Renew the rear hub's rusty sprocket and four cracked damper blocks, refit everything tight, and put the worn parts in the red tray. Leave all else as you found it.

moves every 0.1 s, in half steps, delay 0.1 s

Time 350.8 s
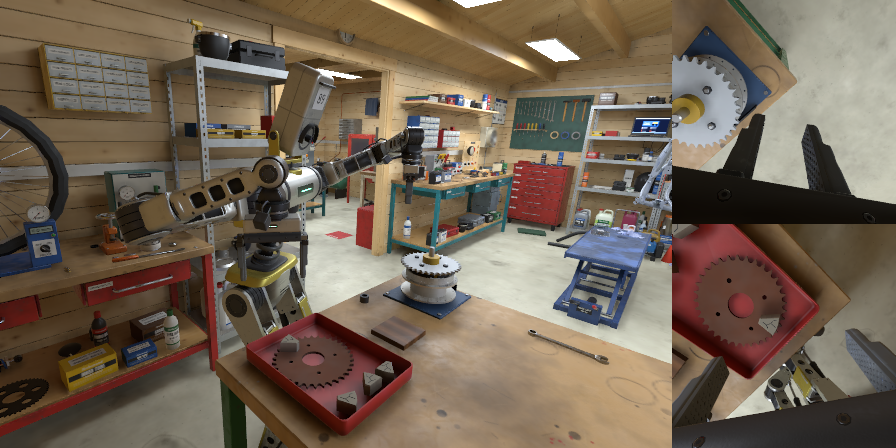C515 R470577421500600500402500479110e404550423 L562560548500600500516500599036e544522616

B500500568
B500500572
L500500500500498500500 B500500574
B500500577
B500500579
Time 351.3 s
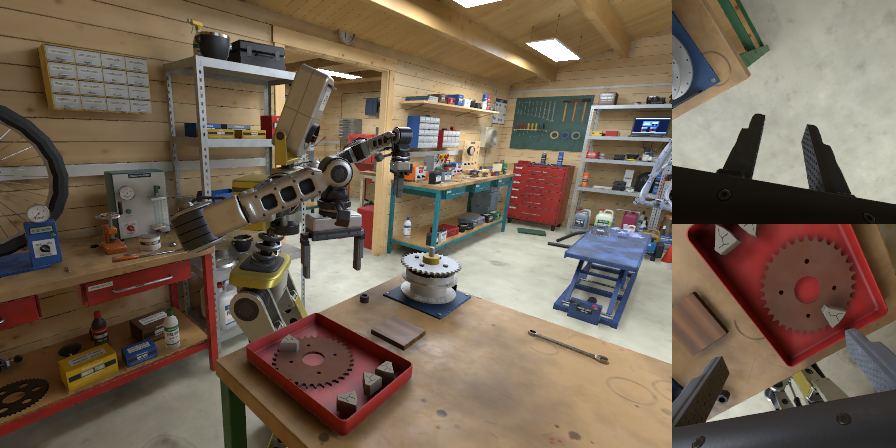C515 R498577429500600500410500457110e436550415 L558560574500600500492500600036e522522638

L498500502 B500500582
B500500583
B500500585
B500500586
B500500586
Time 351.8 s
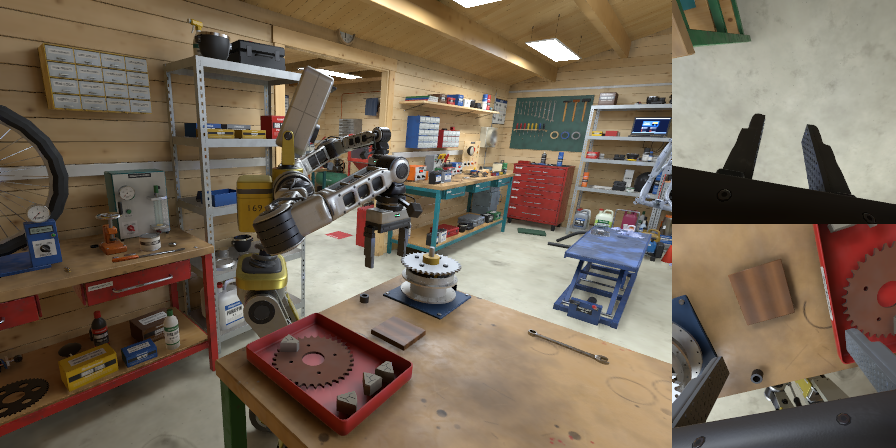C515 R533577451500600500429500430110e476550418 L541560608500600500459500591036e490523656

B500500586
R500500500 B500500587
B500500587
B500500586
B500500584
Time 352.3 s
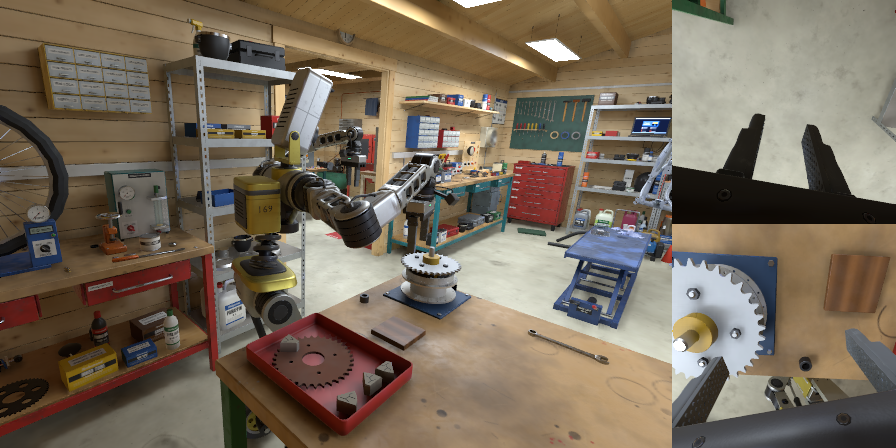C515 R558577483500600500455500411110e515550433 L515560634500600500432500573036e452523663

B500500583
B500500581
B500500579
B500500577
B500500574
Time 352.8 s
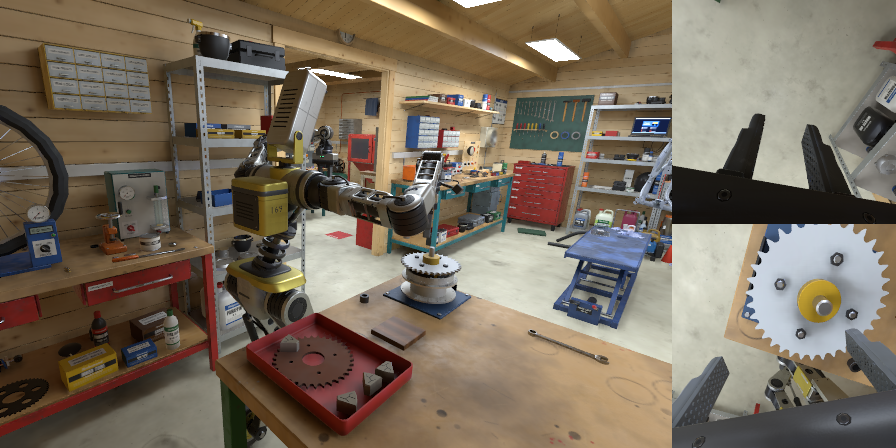C515 R572577520500600500484500401110e545550458 L485560650500600500413500549036e415523658

B500500570
L502500500 B500500567
B500500564
B500500560
B500500555
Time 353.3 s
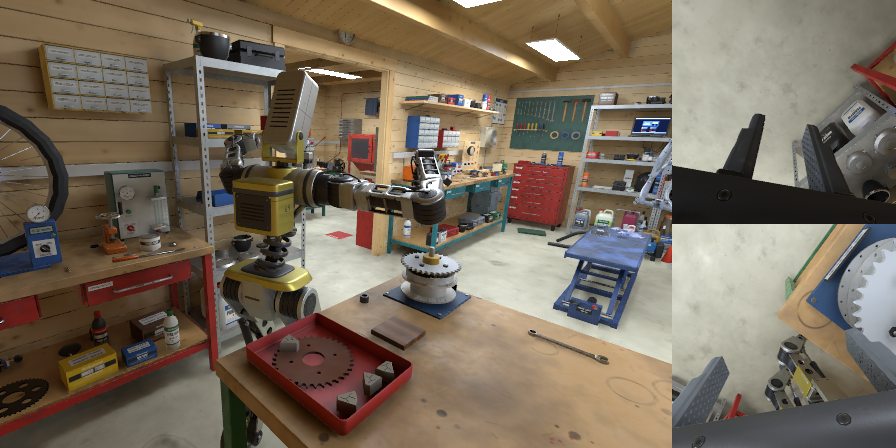C515 R573577552500600500511500401110e564550486 L456560656500600500403500525036e386522645

R500500498 B500500551
B500500546
B500500542
B500500537
B500500531
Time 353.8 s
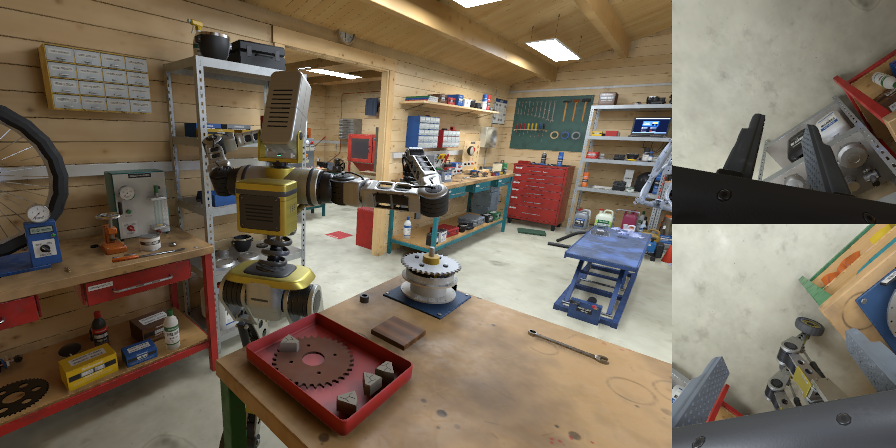C515 R570577575500600500529500404110e573550508 L435560655500600500400500506036e369523632

B500500526
L502500500 B500500521
R500500498 B500500515
L502500500500502500500 B500500509
hold
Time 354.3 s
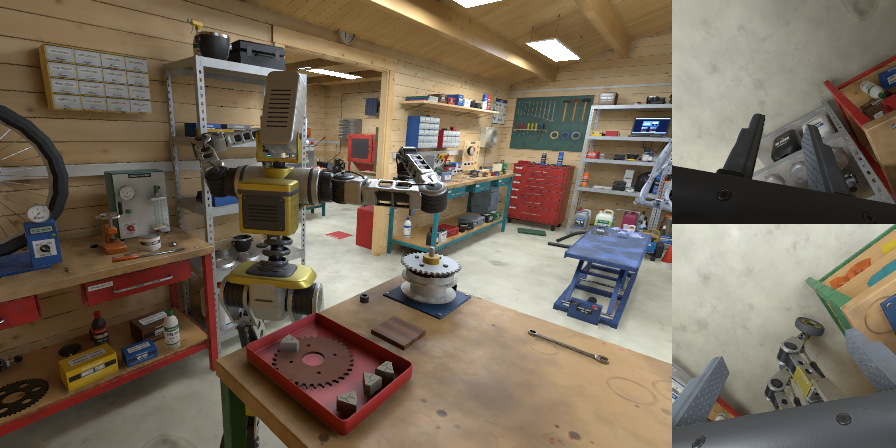C515 R566577585500600500537500407110e575550520 L425560653500600500400500497036e361522624

hold
hold
hold
B503500496
B507500491
B511500486
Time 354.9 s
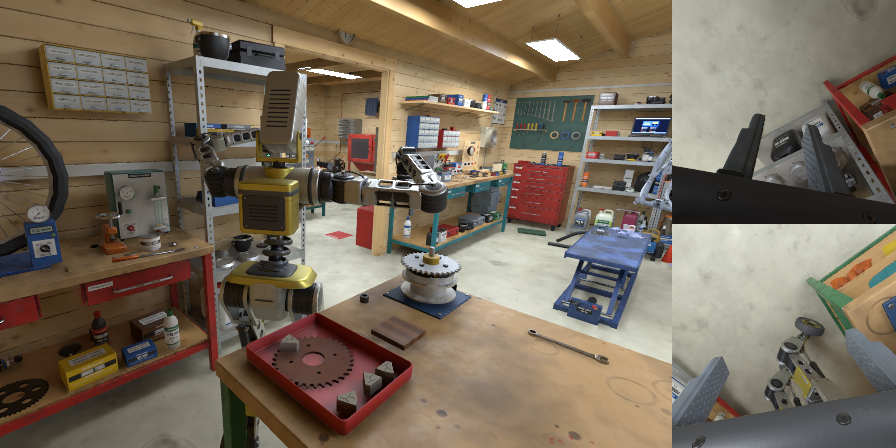C515 R566577586500600500538500407110e575550520 L425560653500600500400500498036e361523624

B515500481
B518500475
B522499470
L502500500 B525499466
B529499461
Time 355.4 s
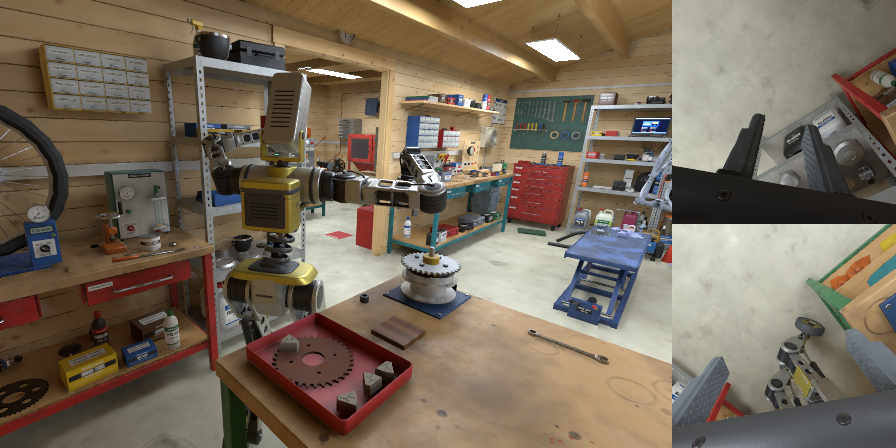C515 R571577585500600500530500405110e575550518 L435560663500600500400500506036e369523639

R500500498 B532499456
B535498452
B538498448
L502500500 B542498444
B545498440
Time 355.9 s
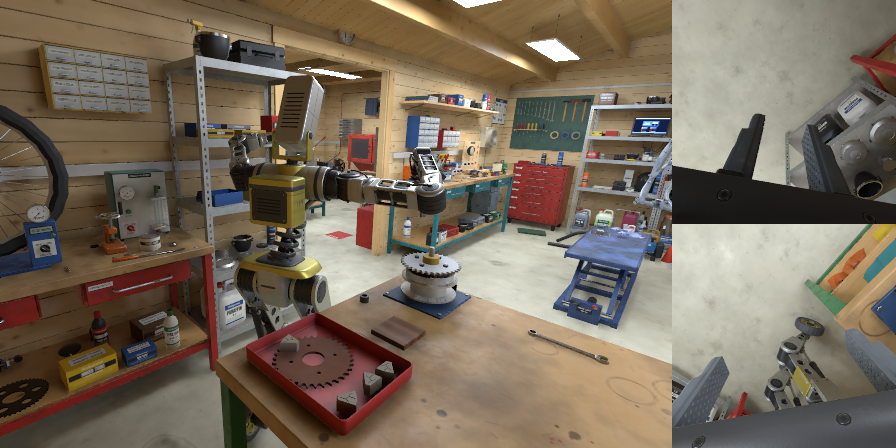C515 R580577581500600500514500401110e573550515 L460560681500600500403500522036e391522669

B547497436
B549497433
B551497430
B554496427
B556496424
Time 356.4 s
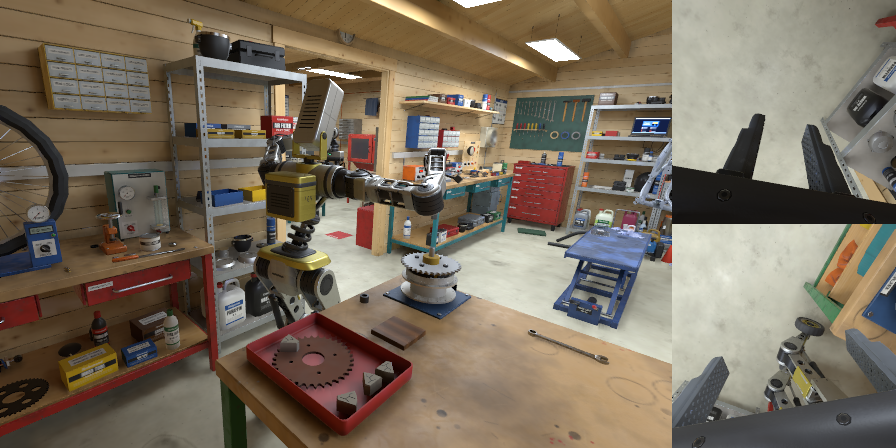C515 R592577573500600500490501401110e569550511 L500560700500600500411500545036e430522704

R502502498 B558496421
L502500498 B559496419
B561495418
B562495416
B562495415
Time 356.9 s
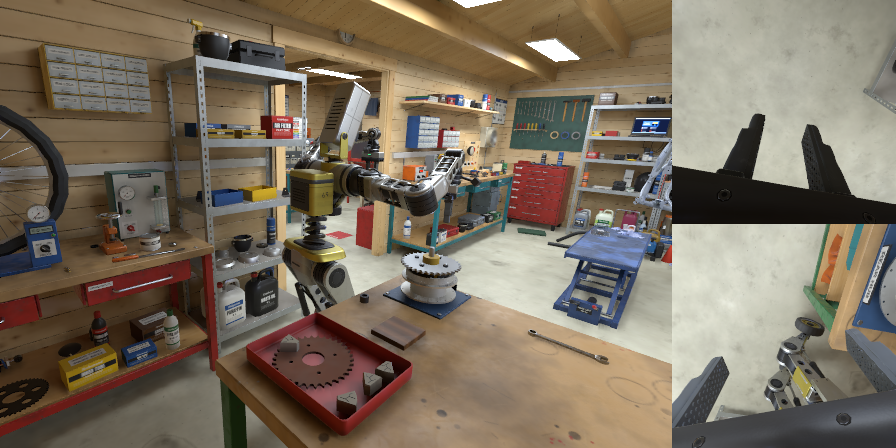C515 R604577560500600500461500408110e563550507 L553560708500600500428500569036e487522733

B563495414
B564495413
B564495413
B564495413
B564495413
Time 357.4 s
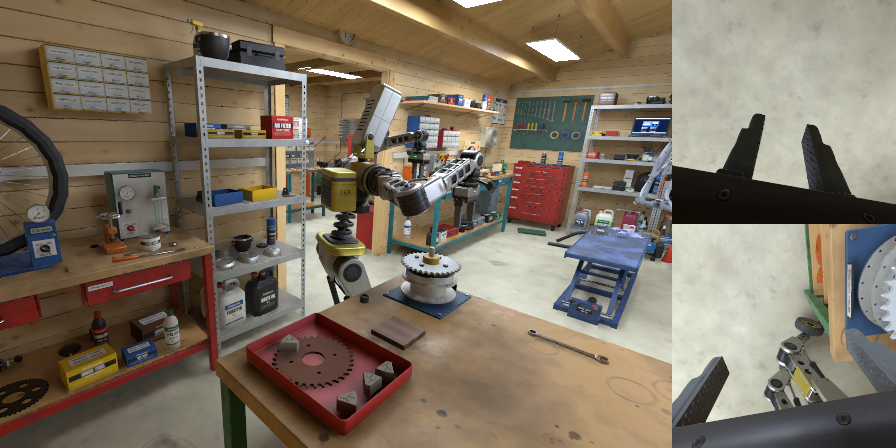C515 R612577542500600500433500425110e556550505 L611560699500600500454500589036e556522743

B564495413
B563495414
B562495416
B560495417
B559495419
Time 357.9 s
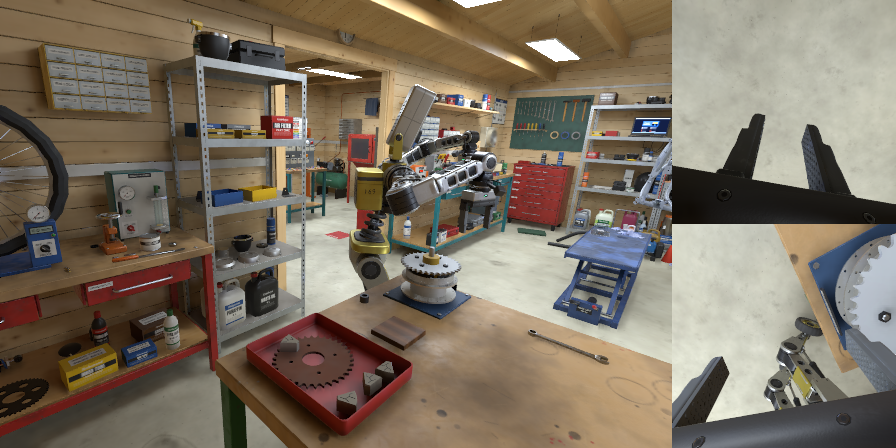C515 R613577523500600500413500451110e548550506 L662560672500600500485500599036e625522731

B558496421
B557496423
B555497426
B552497429
B550497432
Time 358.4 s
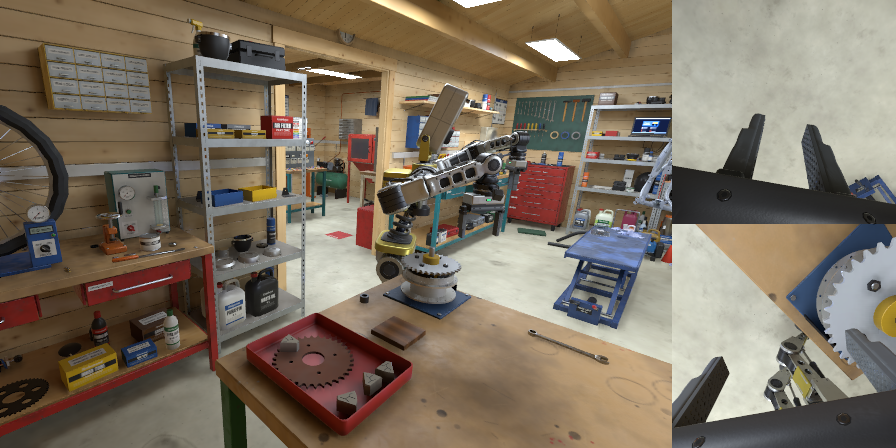C515 R609577506500600500402500478110e542550508 L699560634500600500514500599036e681522701

B548497435
L500500500 B545497438
B542498442
B539498446
B536498451
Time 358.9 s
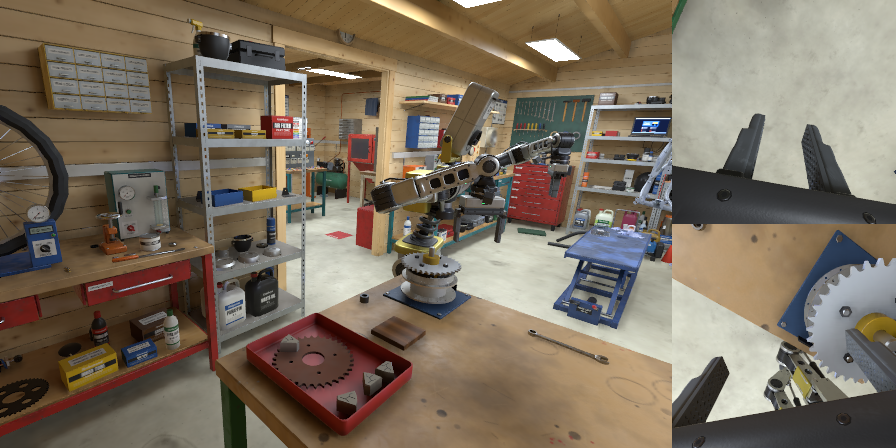C515 R602577493500600500400500502110e538550511 L720560596500600500538500593036e719522666

B533499455
R500500500 B530499460
L500500502 B527499464
L500500502 B523499469
R500500500 B519500474
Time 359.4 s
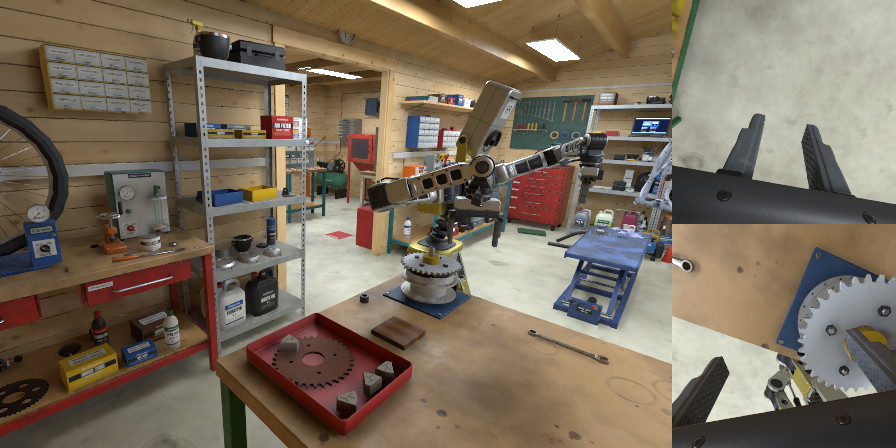C515 R596577486500600500402500518110e535550514 L729560568500600500552500585036e739522637

B515500479
B512500484
R502500500 L500500502 B508500489
B504500494
hold
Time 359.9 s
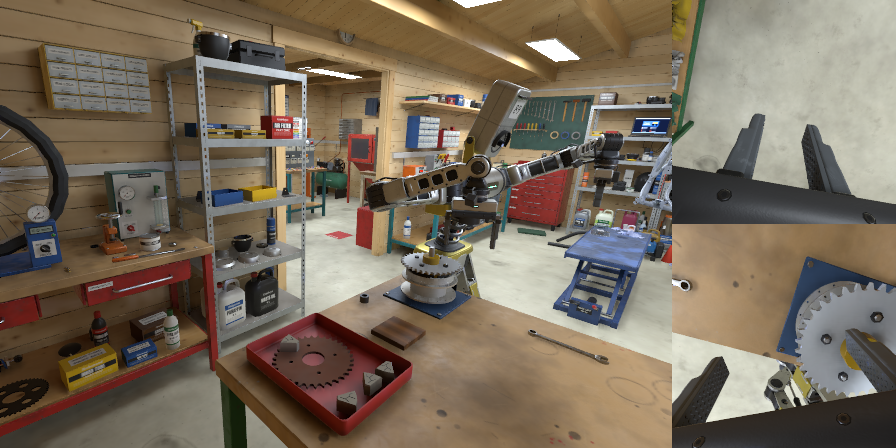C515 R593577483500600500403500525110e534550515 L732560555500600500558500581036e747523623

hold
hold
hold
hold
B500500496
B500500489
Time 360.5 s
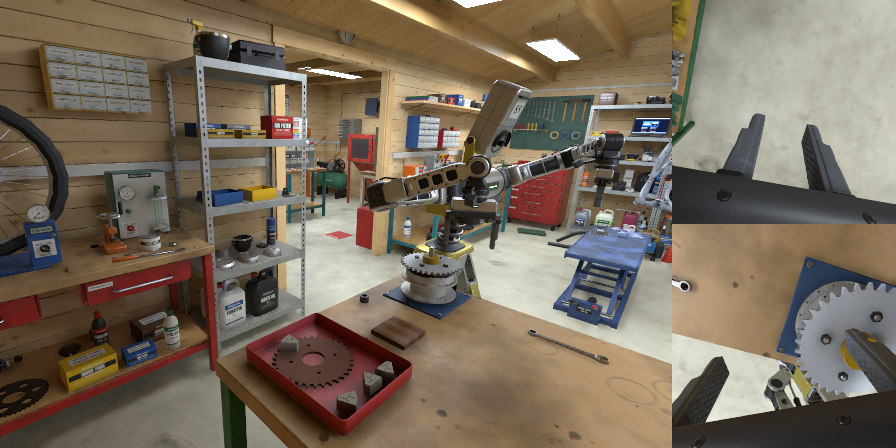C515 R593577483500600500403500526110e534550515 L732560555500600500559500581036e747523623

B500500481
B500500474
R498500500 B500500466
B500500459
L498500498 B500500452
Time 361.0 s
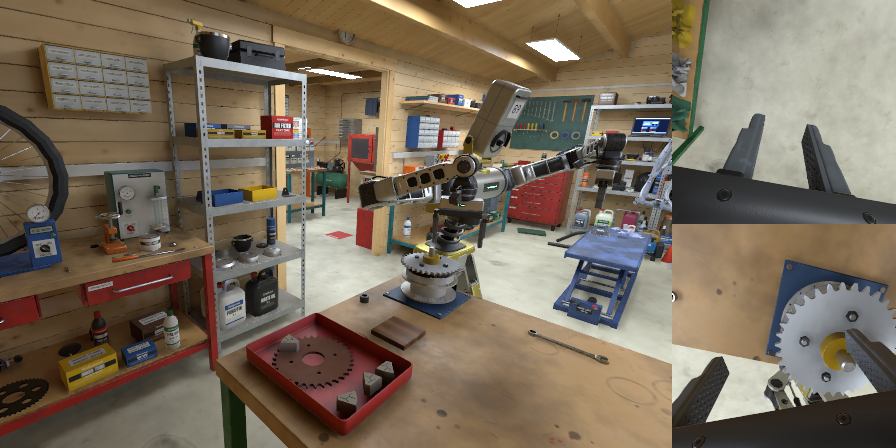C515 R584577486500600500406500533110e528550523 L728560547500600500565500576036e748523614

B500500446
R500500502 B500500440
B500500435
B500500430
R498500500 B500500426
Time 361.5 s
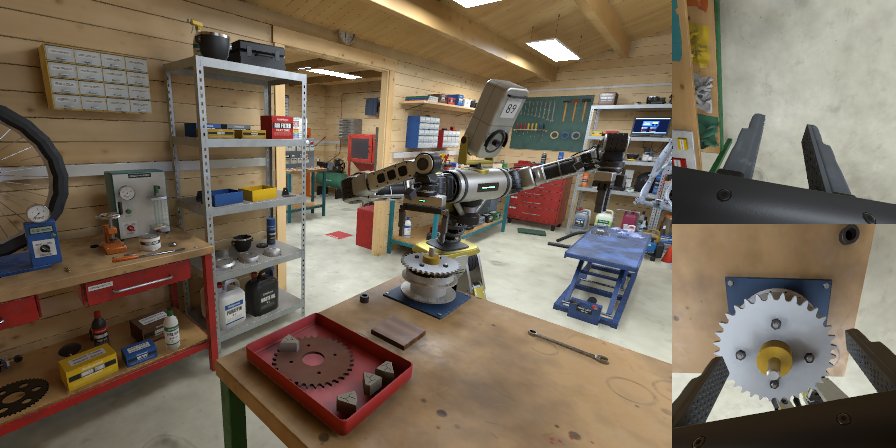C515 R560577498500600500415500552110e514550546 L714560527500600500579500561036e748523588

B500500423
L498500500 B500500420
B500500418
B500500417
B500500416
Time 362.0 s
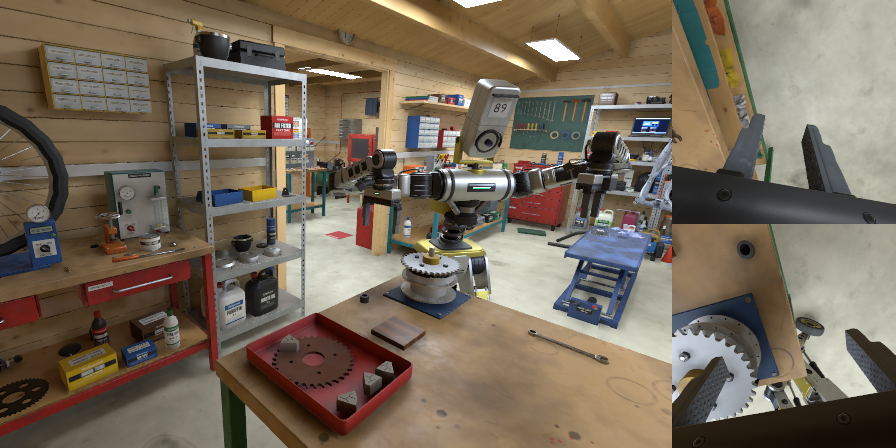C515 R533577523500600500434500575110e503550582 L689560506500600500594500535036e739522554

B500500416
B500500417
B500500419
B500500421
B500500424
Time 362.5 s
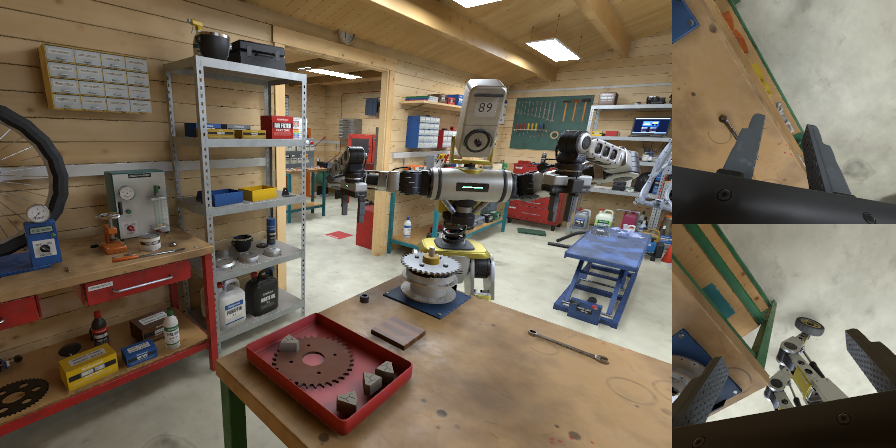C515 R513577556500600499460501592110e503550622 L656560492500600500600500505036e719522523

B500500428
B500500433
B500500438
L502500500 B500500443
B500500449
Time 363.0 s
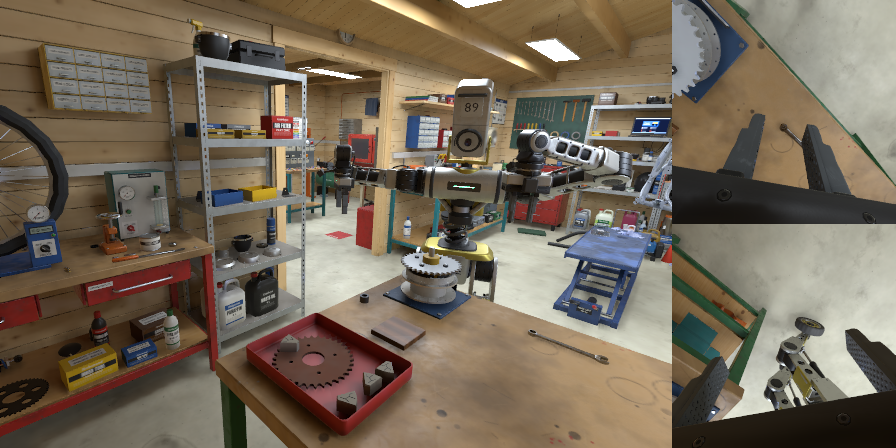C515 R506577588500600499485501599110e513550655 L627560489500600500598500479036e695522502

R500500498 B500500455
B500500462
B500500470
B500500478
L502500498 B500500485
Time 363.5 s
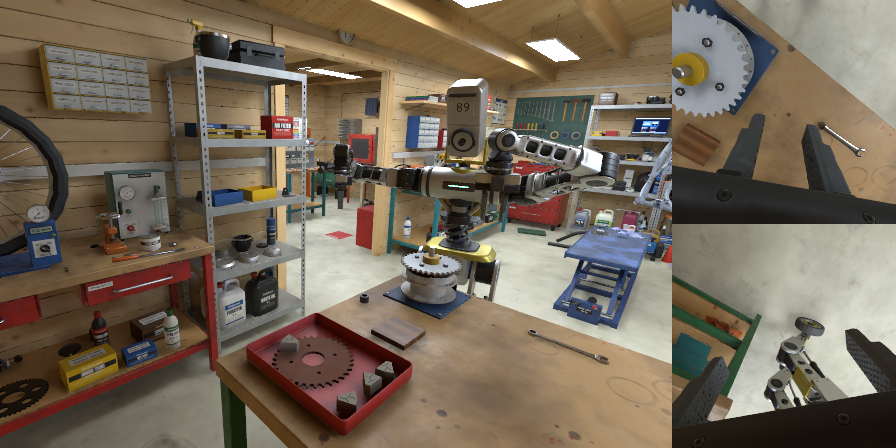C515 R505577608500600499501501600110e523550672 L609560491500600500593500463036e679522493

R500500498 B500500492
hold
hold
hold
hold
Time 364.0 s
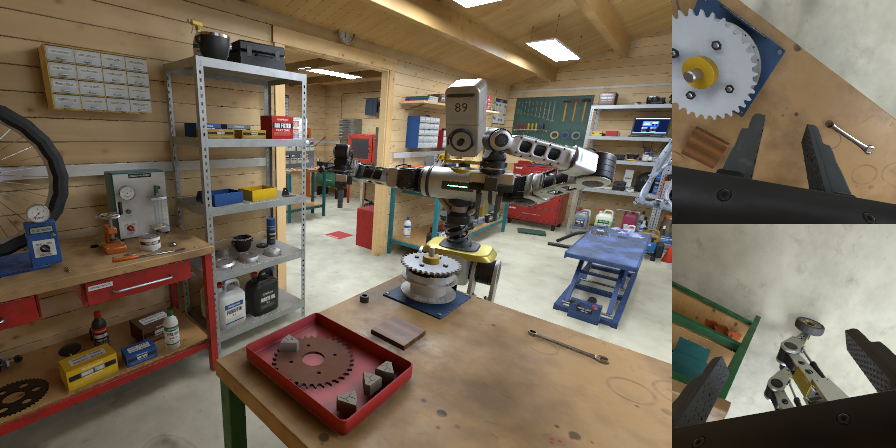C515 R505577611500600500504500600110e524550675 L606560491500600500592500461036e676523491

hold
B502500499
B504500498
B506500497
B508500496
B509500495
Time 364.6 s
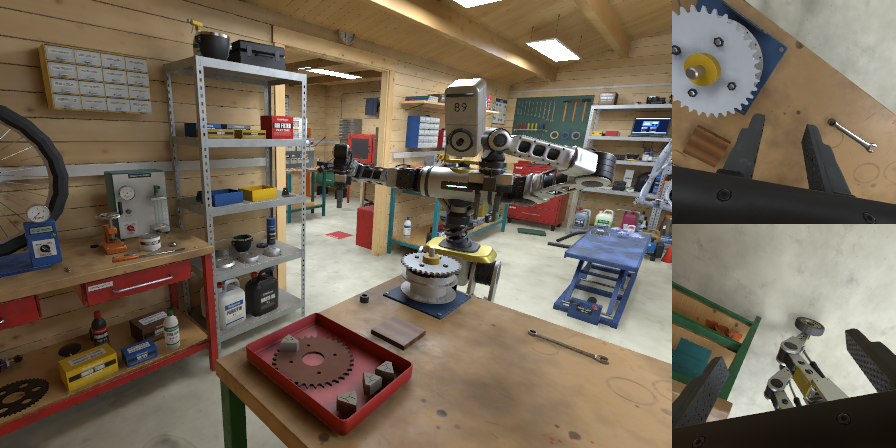C515 R504577610500600500505500600110e524550675 L604560490500600500592500460036e675523490

B509500495
B509500496
B508500496
B507500497
B505500498
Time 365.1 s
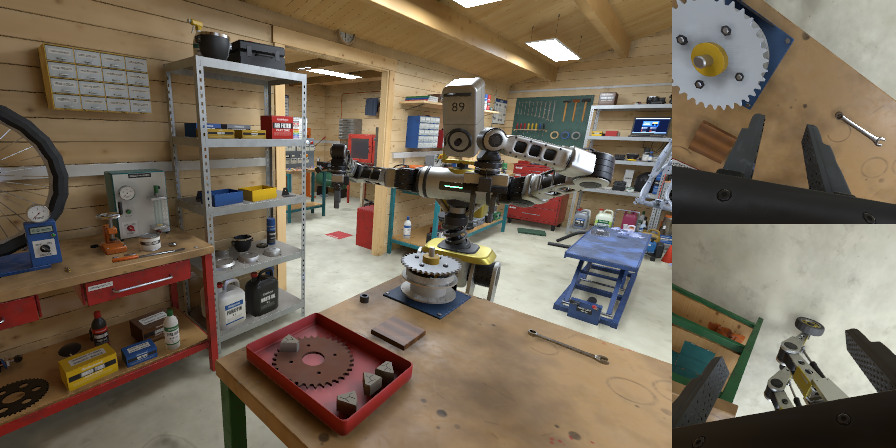C515 R502577608500600500506500600110e523550672 L600560486500600500591500459036e670523485

hold
hold
hold
hold
hold
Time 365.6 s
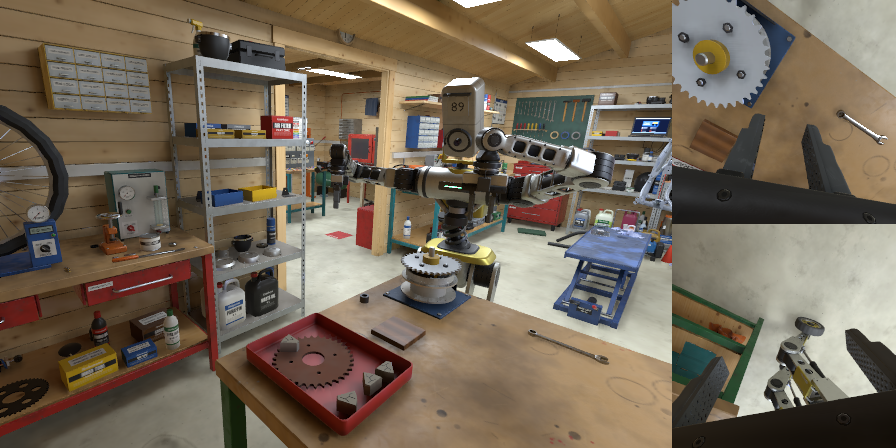C515 R502577608500600500507500600110e522550672 L599560486500600500591500458036e669523484

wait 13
L529524472500480500500
L558548441500462500500
L576562425500452500500
L578562423500448500500
L578564423500446500500
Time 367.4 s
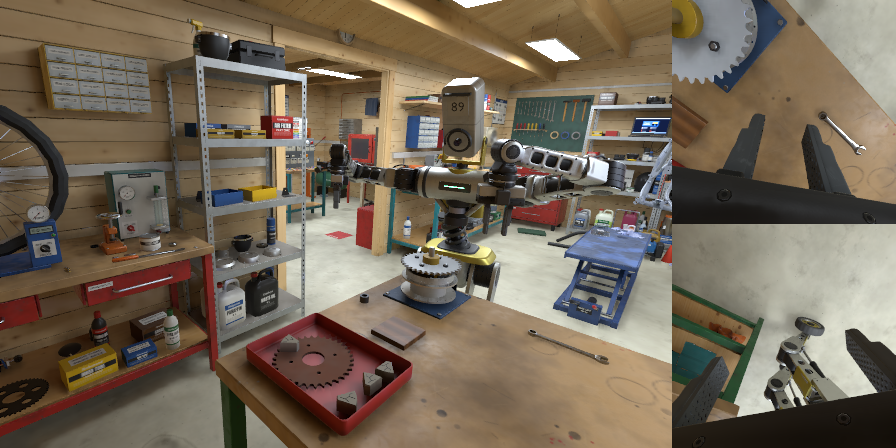C515 R502577608500600500506500600110e522550672 L607567478500600500597500476036e679528484

L578564423500448500500
L581566422500448500500
L581564422500448500500e544526514
L581564422500448500500e538522514
L578562423500448500500
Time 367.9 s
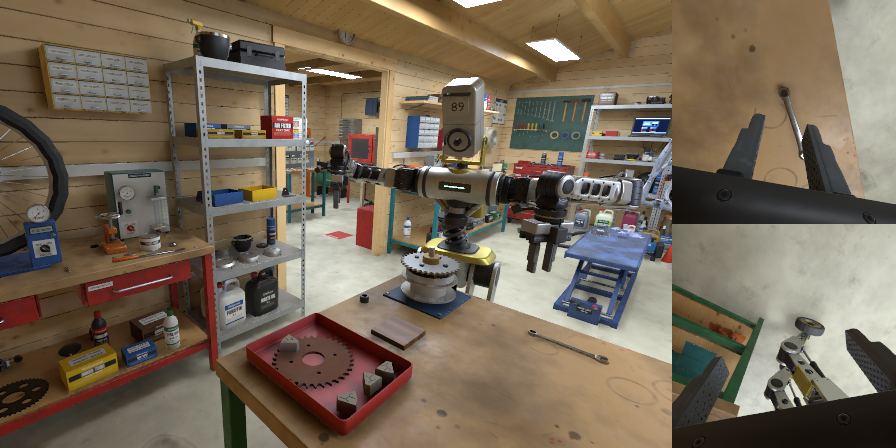C515 R502577608500600500507500600110e522550672 L630586454500600500596500529036e695538486

L578564423498448498500
L574562426498450498500
L558556441498460500500
L537546461500474500500
L518528482500488500500
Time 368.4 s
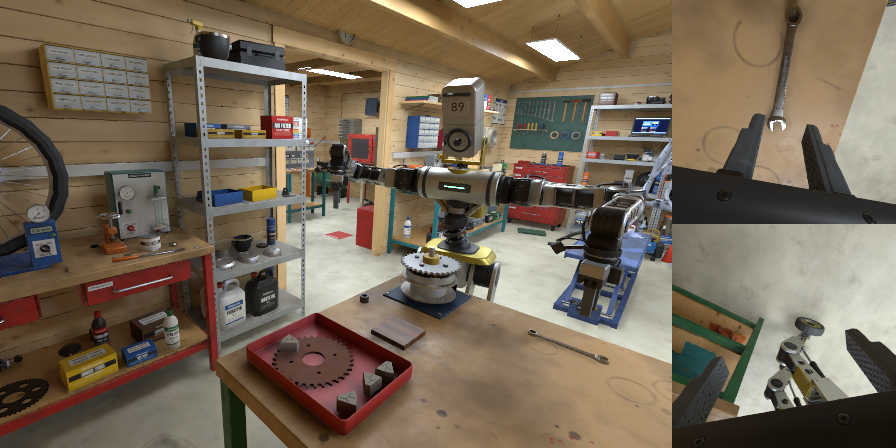C515 R502577608500600500507500600110e522550672 L649601436500600500575500566036e699544488

hold
hold
hold
L478520518498502500496
L460542534498502500493
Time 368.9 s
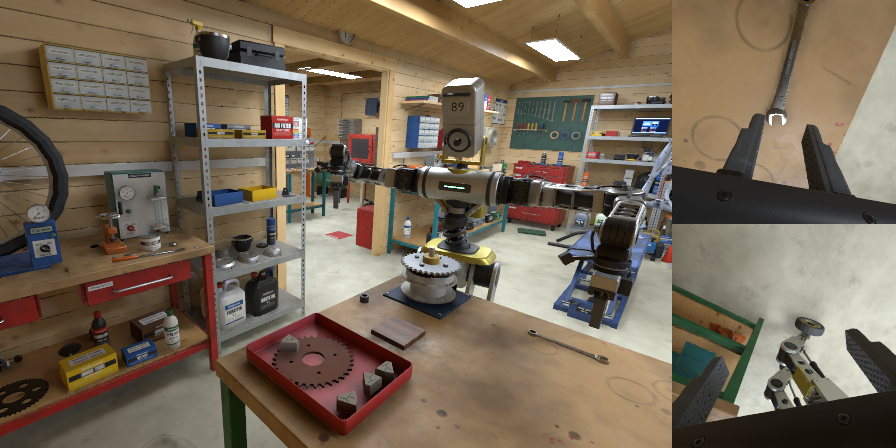C515 R502577608500600500507500600110e522550672 L652606432500600500569500572036e698545487

L451552545500502500500
L449552546500502500497
L447554546e481506492
L452552541
L467546528
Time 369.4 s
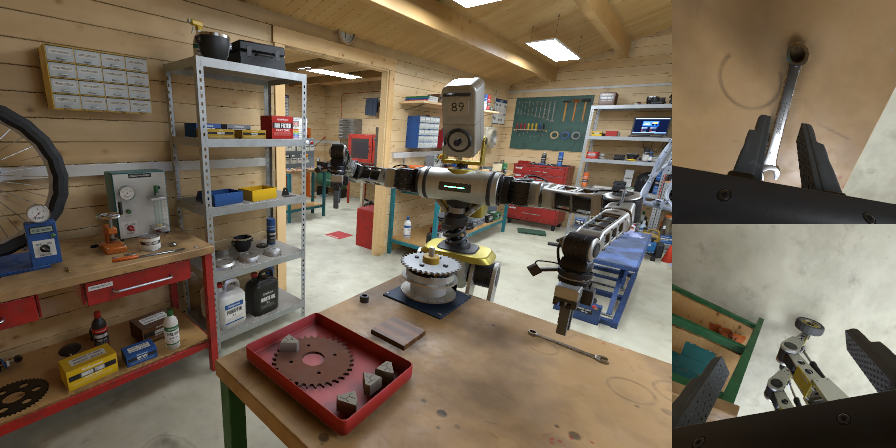C515 R502577608500600500507500600110e522550672 L640619443501600499570500571026e696548486

L484538515
L495522505500502502500
L498506502
hold
hold
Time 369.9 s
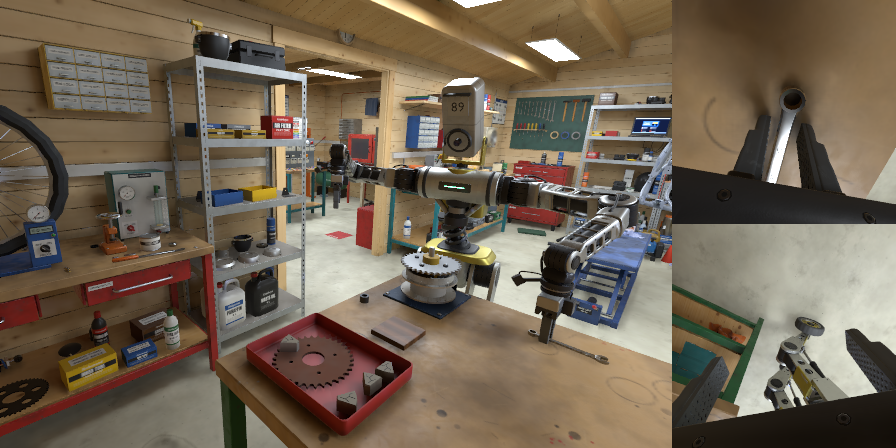C515 R502577608500600500506500600110e522550672 L635627448500600499571501571026e693550485

L500500500
hold
L500500500500500500474
hold
hold
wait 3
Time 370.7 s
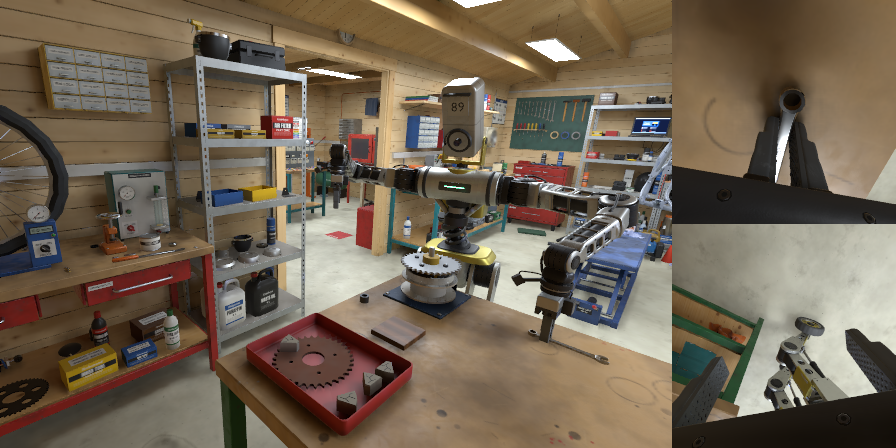C515 R502577608500600500507500600110e522550672 L635627448500600499571501571012e693550485

L500482500500504500500
L500450500500514500500
L488416510500536500500
L470396526500566498500
L450388542500584498500
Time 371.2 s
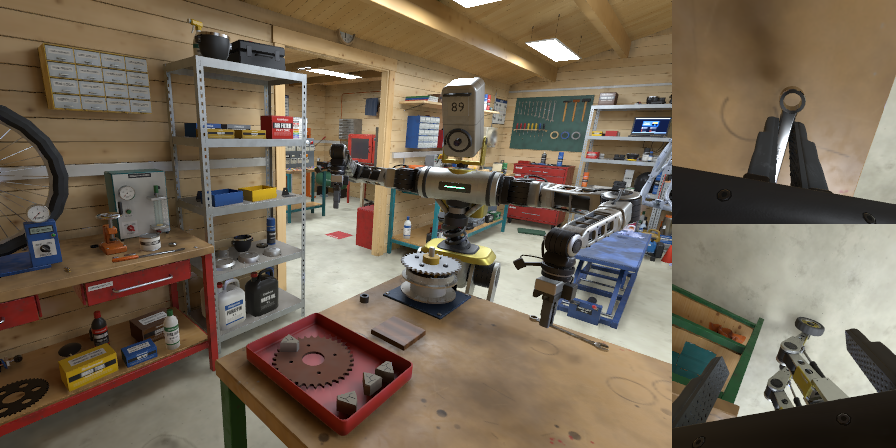C515 R502577608500600500507500600110e522550672 L633614449499600499583501555012e695547486

L437390552500590498500e471456492
L427404560500592498500
L415422569500592500500
L407436578502590500500
L402444581502590500500
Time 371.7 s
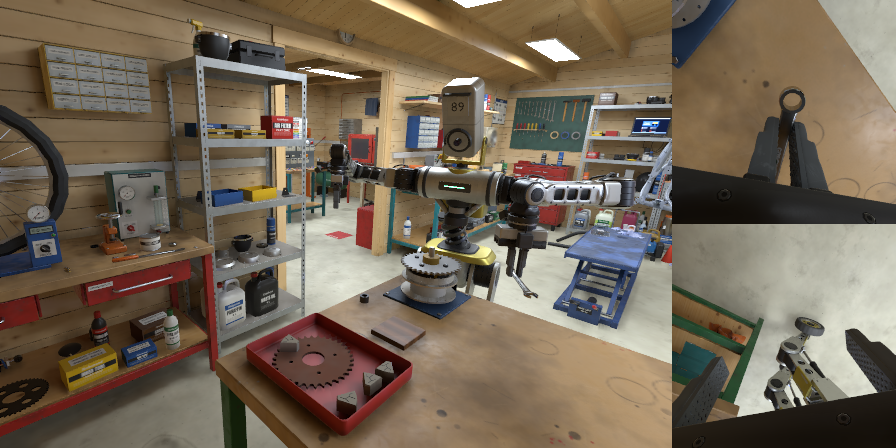C515 R502577608500600500507500600110e522550672 L614589465500600499597500474012e686537483

L400452582500590500500
L400460582500590500500
L398464584500590500500e399472502
L398466584500590500500e391474511
L405468579500582500500e398482516
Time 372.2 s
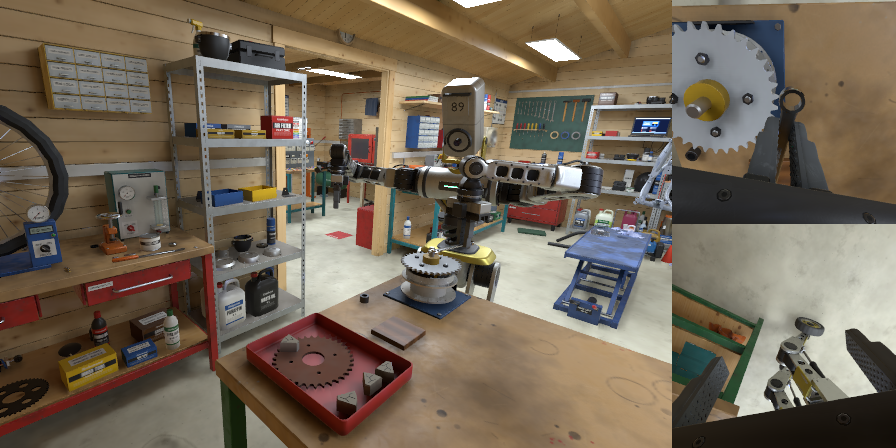C515 R502577608500600500507500600110e522550672 L587577488500600500544499410012e662530481

L418474568500572502500e409486521
L443482547502550502500
L475490521502522502500
L495498503
L500500498500500500500
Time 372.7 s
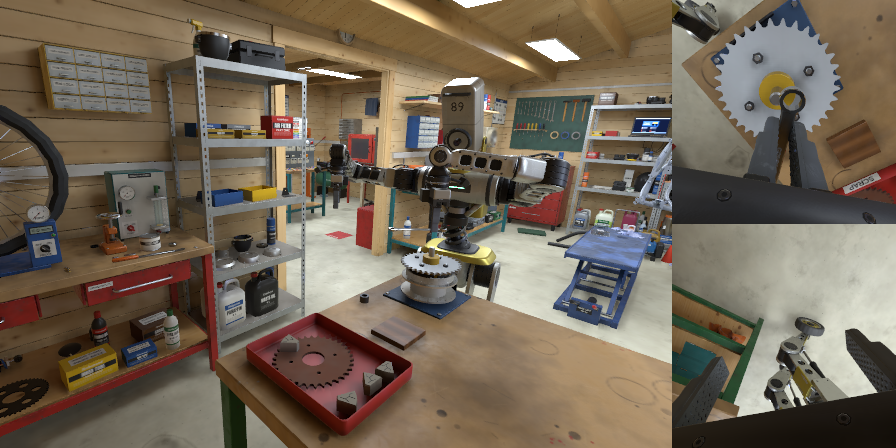C515 R501577608500600500506500600110e522550672 L572572501500600500500500400012e642527486

L500500500
hold
L490504510500478500500
L468510526500436502500
L451514538500406502500
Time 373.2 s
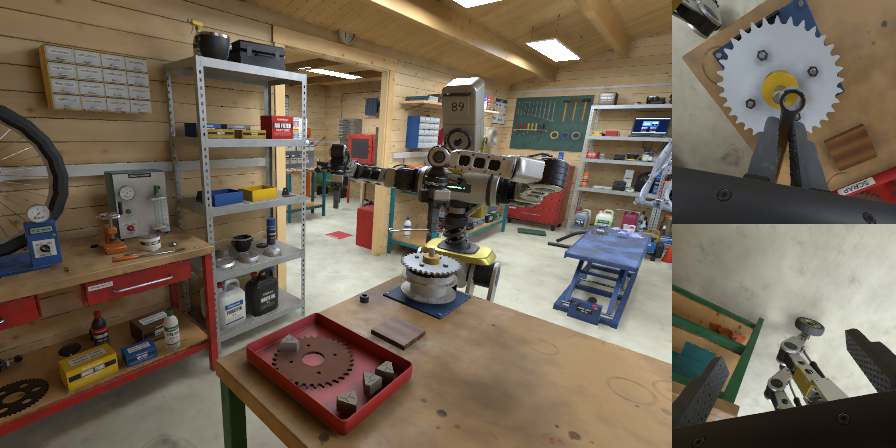C515 R502577608500600500507500600110e522550672 L571573502500600500512500401012e641527486

L445516545500394500500
L445516545500392500500
L445516545500390502500
L445514545500390502500
L445516547500390502500
